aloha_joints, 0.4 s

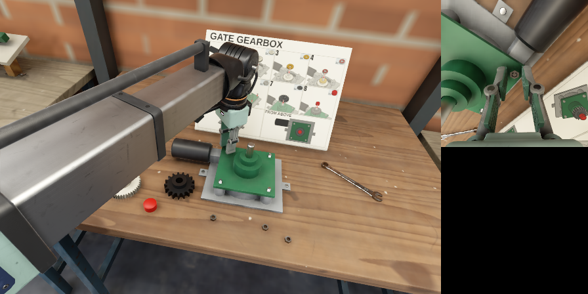R joints -8 89 146 146 0 -89 -150, 794 111 66, 0 0 -100, 37 93 0, 21. Torso joints 682. Base. Camera 384 -172 512, 59 44 -68, 64 -76 6
[-0.148, 1.546, 0.146, 0.146, 0.001, -1.546, -2.615, 0.22, 0.682, 0.000, 0.000, 0.000]

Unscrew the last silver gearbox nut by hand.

[-0.148, 1.546, 0.146, 0.146, 0.000, -1.545, -1.846, 0.22, 0.682, 0.000, 0.000, 0.000]
